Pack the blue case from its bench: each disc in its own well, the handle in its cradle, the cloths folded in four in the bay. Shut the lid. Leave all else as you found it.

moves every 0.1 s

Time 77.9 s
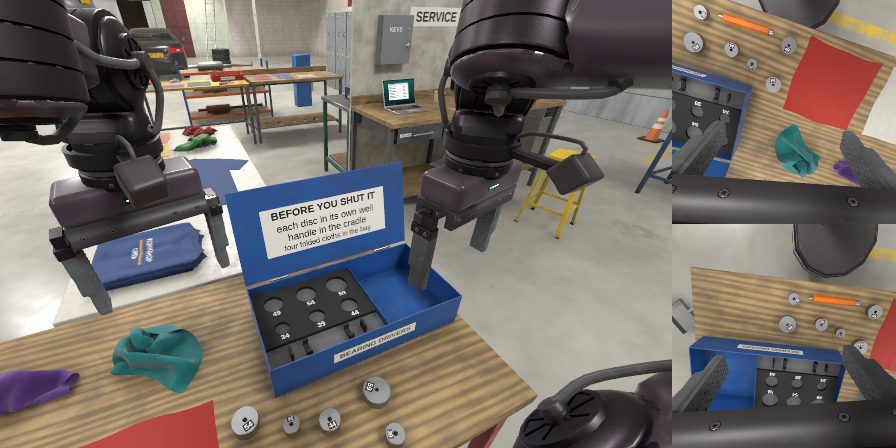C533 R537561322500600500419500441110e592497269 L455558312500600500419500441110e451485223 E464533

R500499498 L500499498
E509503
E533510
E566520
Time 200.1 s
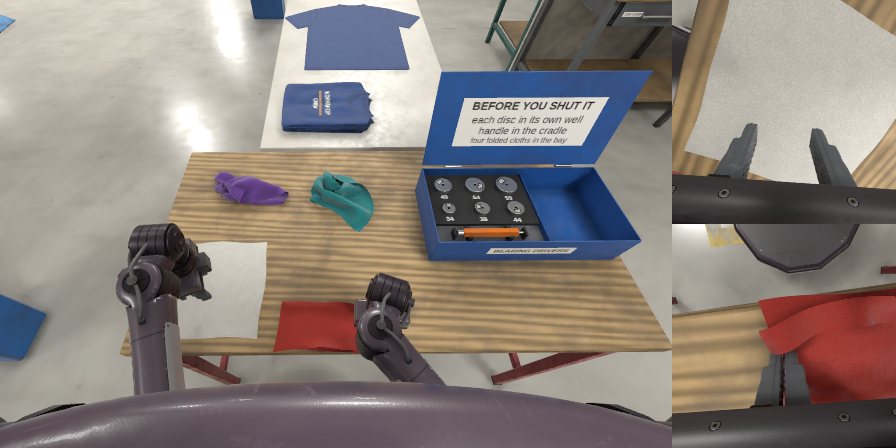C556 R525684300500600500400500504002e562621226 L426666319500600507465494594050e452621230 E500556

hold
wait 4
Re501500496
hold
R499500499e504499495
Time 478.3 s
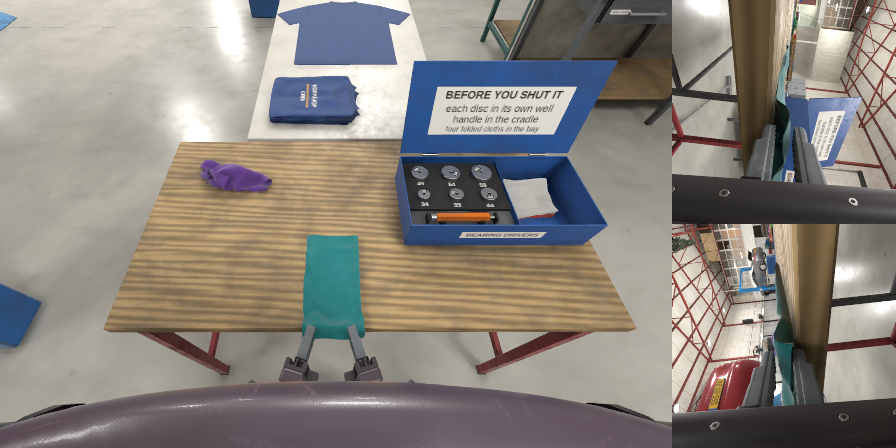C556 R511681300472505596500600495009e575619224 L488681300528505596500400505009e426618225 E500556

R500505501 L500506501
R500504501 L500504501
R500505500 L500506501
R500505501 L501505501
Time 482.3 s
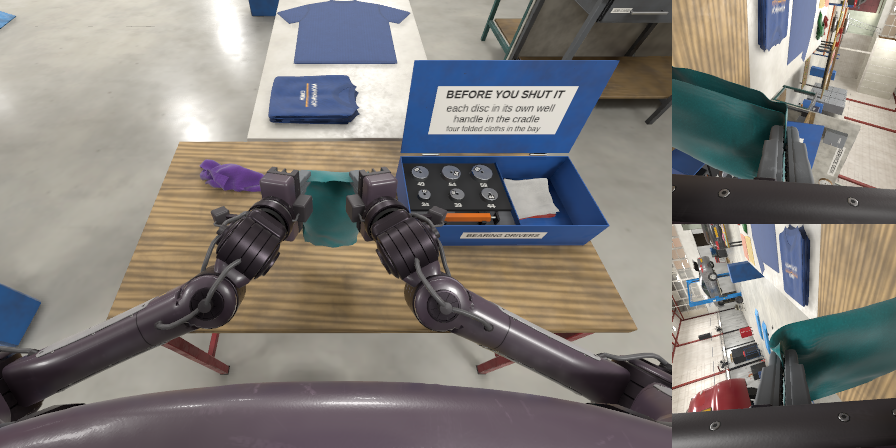C556 R510604350472533590500594465002e599607255 L488604351527533590500406534002e397601256 E500556

R500469510 L501469511
R500469511 L501469511
R500469511 L501469511
R500470510 L501470510
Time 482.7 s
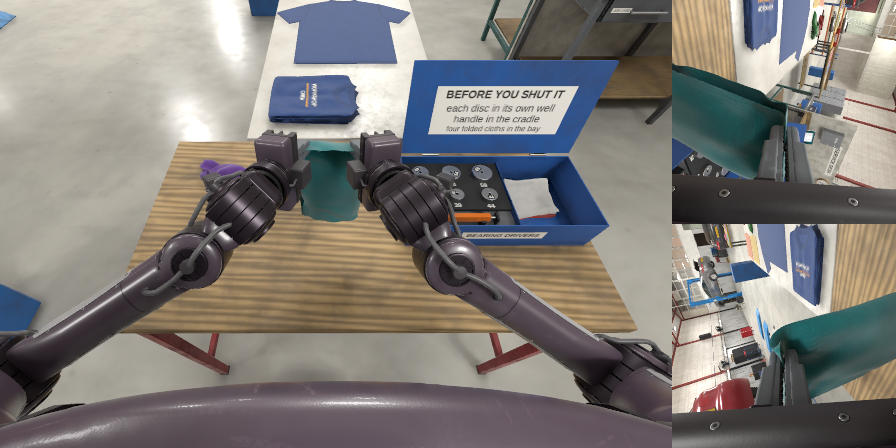C556 R510590356472533590500594465002e596607261 L488590356527533590500406534002e400601260 E500556

R500475508 L500475508
R500481506 L500481506
R500490503 L500490503
hold
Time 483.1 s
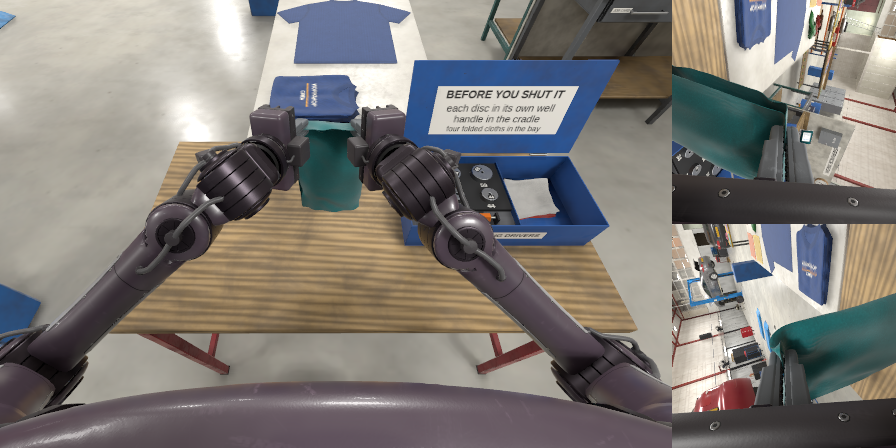C556 R510584359472533590500594465002e590609263 L488584359527533590500406534002e406604262 E500556

R500499498
hold
hold
hold
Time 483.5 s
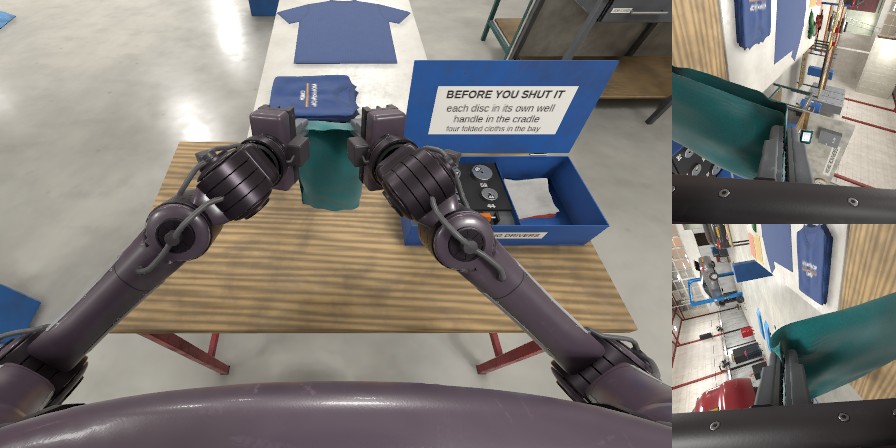C556 R510584358472533590500594465002e590609263 L488584359528533590500406534002e405604262 E500556

L501499498
R499499498
hold
L501500498
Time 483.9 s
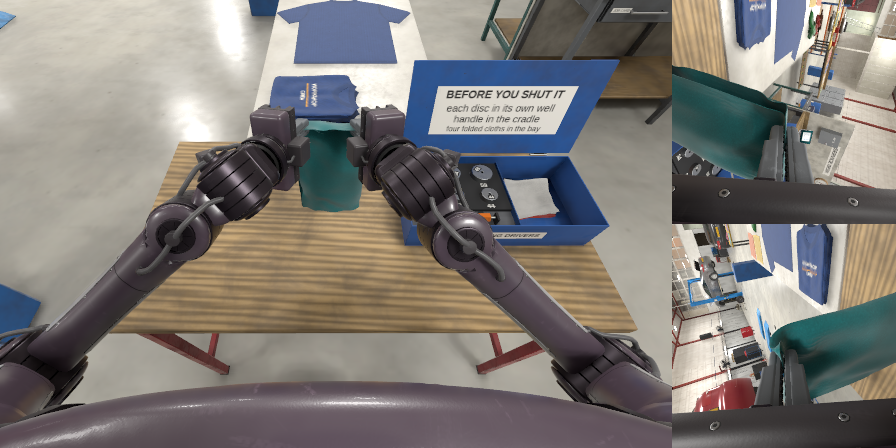C556 R510584358472533590500594465002e590609263 L488583359528533590500406534002e406604262 E500556

hold
hold
hold
hold
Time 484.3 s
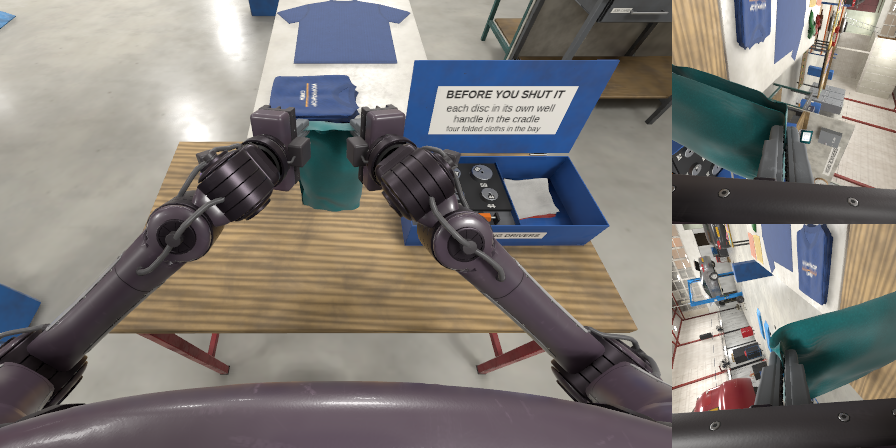C556 R510584358472533590500594465002e590609263 L488584358528533590500406534002e405604263 E500556

hold
hold
hold
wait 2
B500496499
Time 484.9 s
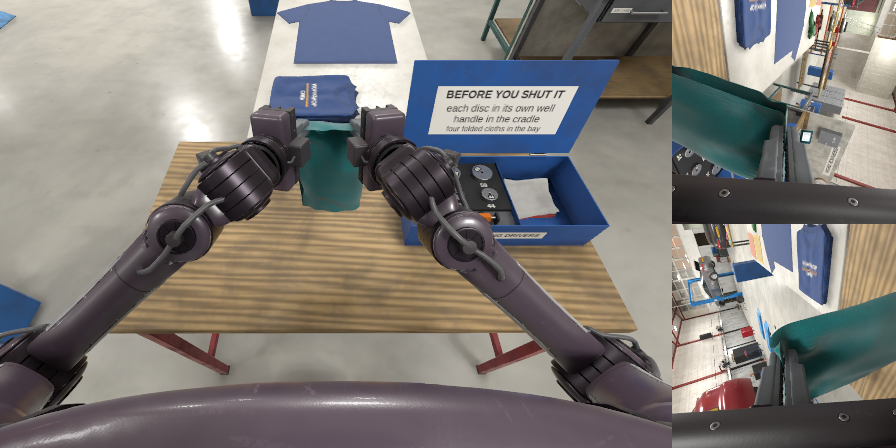C556 R510584358472533590500594465002e590609263 L488584358528533590500406534002e405604263 E500556

B501490499
B503483499
B504477498
B504470497
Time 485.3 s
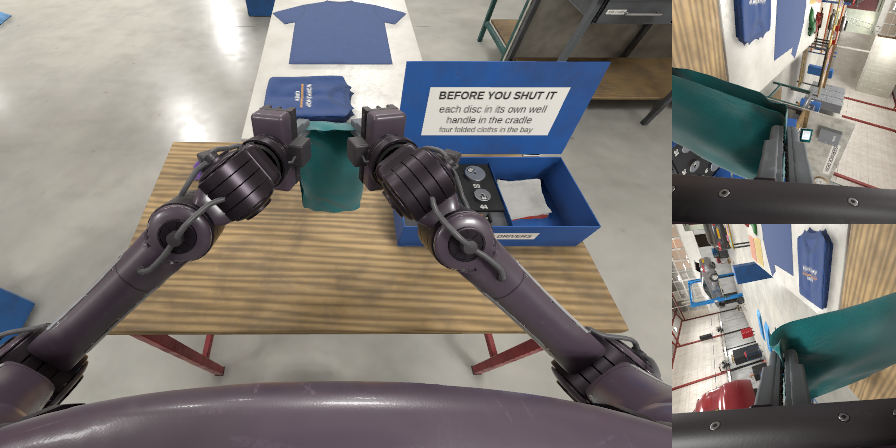C556 R511583359473533590501594466002e591609263 L489584359528533590500406534002e407604263 E500556

B505464497
B506458496
B507454496
B507449495
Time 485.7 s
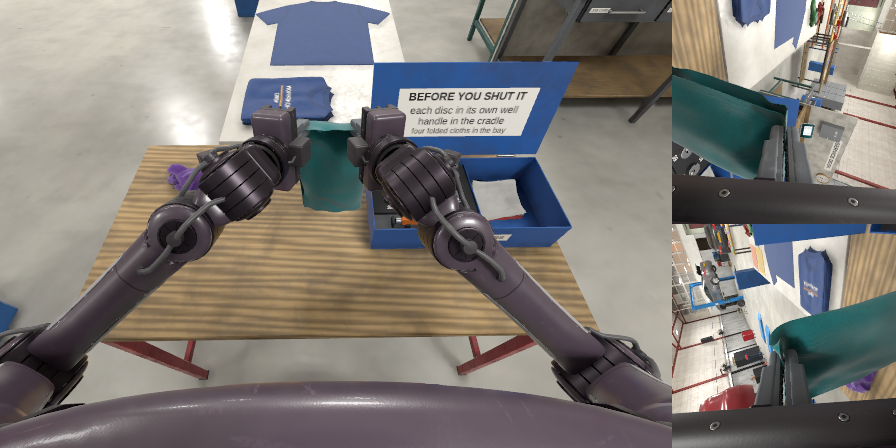C556 R510584358472533590500594466002e591609263 L488584359528533590500406534002e406604263 E500556

B507445495
B508442495
B509439495
B509437494
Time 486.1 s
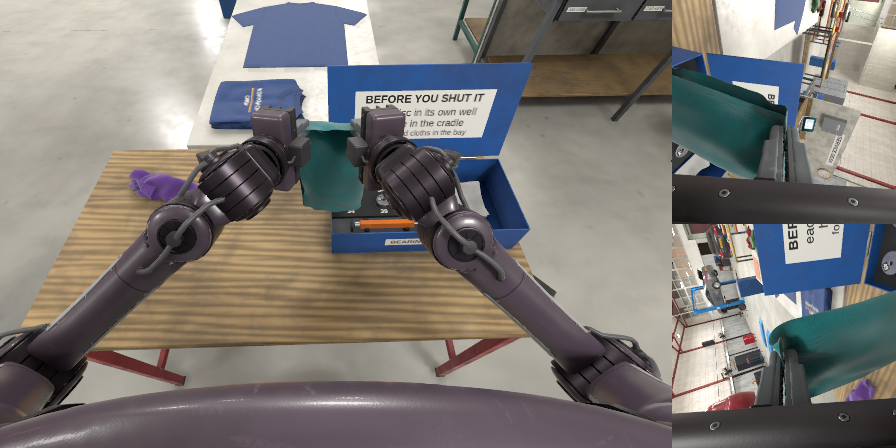C556 R510584358472533590500594466002e590609263 L488584358528533590500406534002e406604263 E500556

B509436494
B509435494
B509435494
B509436494
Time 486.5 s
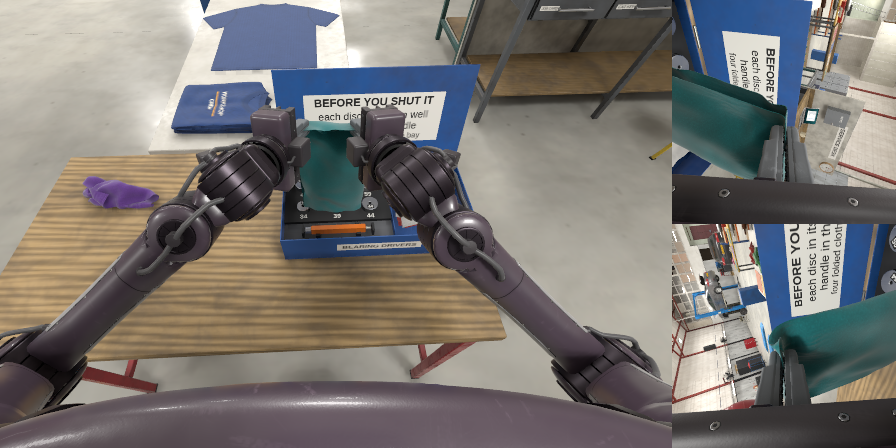C556 R510584358472533590500594465002e590609263 L488584358528533590500406534002e405604262 E500556

B509438495
B509440495
B508444495
B507447495
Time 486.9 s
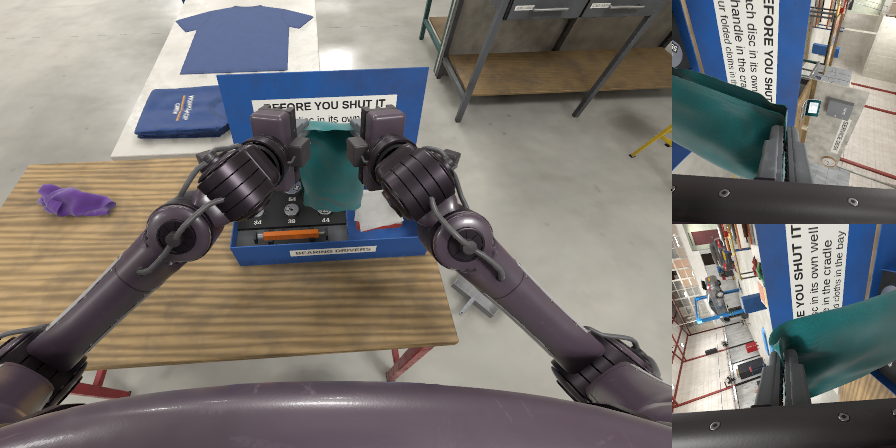C556 R510584358472533590500594465002e589609263 L488584358527533590500406534002e405604262 E500556

B507451495
B506456496
B506462497
B505467497
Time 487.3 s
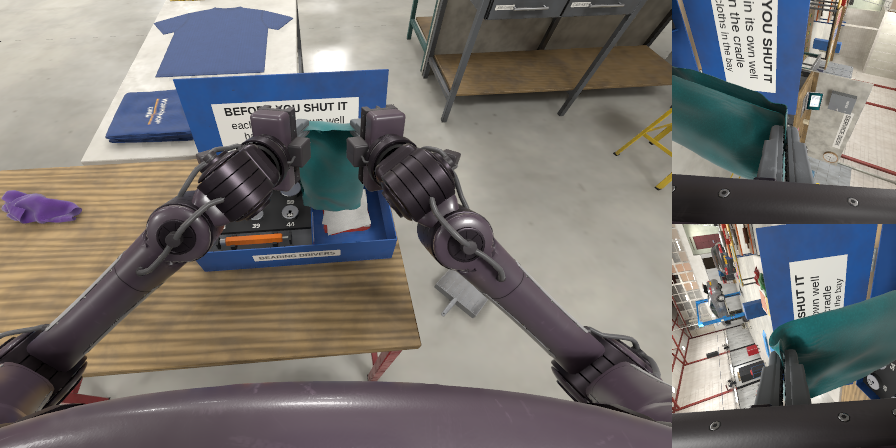C556 R510584358472533590500594466002e589609263 L488584358527533590500406534002e404604263 E500556

B504473497
B503480498
B502487499
L497499498 B501493500
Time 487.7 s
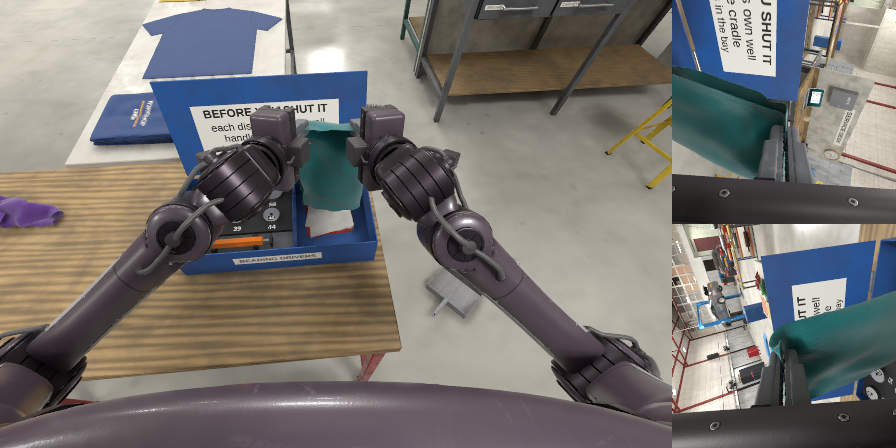C556 R510584358472533590500594465002e589609263 L488584358527533590500406534002e404604262 E500556

hold
hold
hold
hold
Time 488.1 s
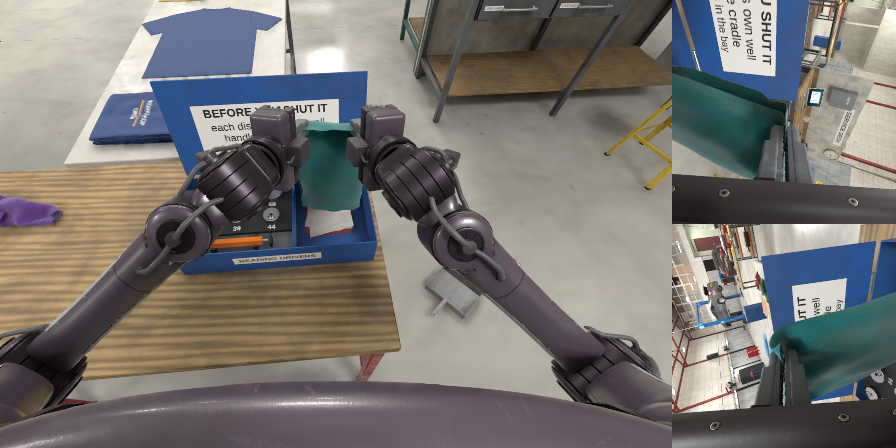C556 R510584358472533590500594466002e590609263 L488584358528533590500406534002e406604263 E500556

hold
hold
hold
hold
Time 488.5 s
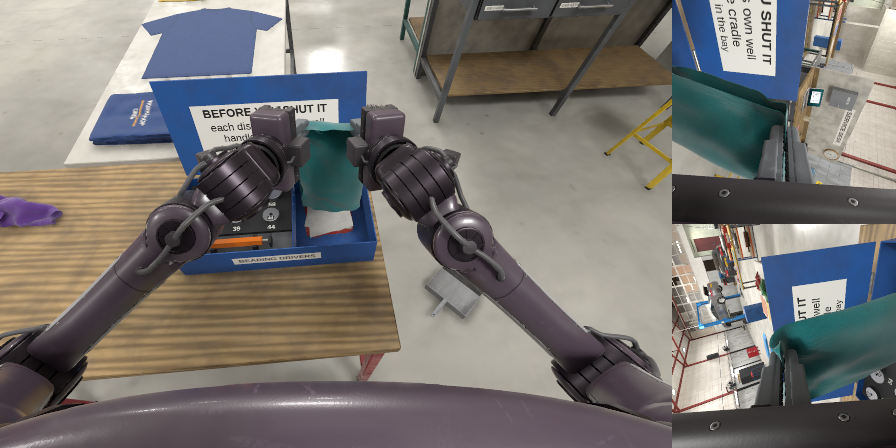C556 R510584358472533590500594465002e590609263 L488584358527533590500406534002e405604262 E500556

hold
hold
hold
hold
